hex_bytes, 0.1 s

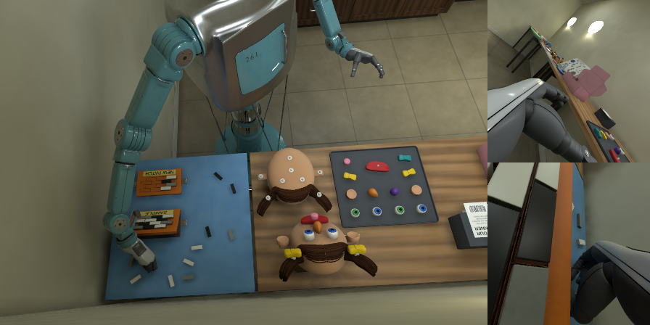R -419 1115 73, -26 90 -36, 82 0 -58, 3, tips 17 33 106, 18 58 108, 6 43 74. L 446 1036 808, 0 0 -100, -100 -2 0, 96, tips 15 12 123, 21 -106 124, 4 -106 125. Base. Camera 1114, -5 92 38, 100 6 0

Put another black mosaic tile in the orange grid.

7FA7FE7F1800800800FFF8018137F48017F07FA800800800800800800800800800000800800800800800800800800800800800800
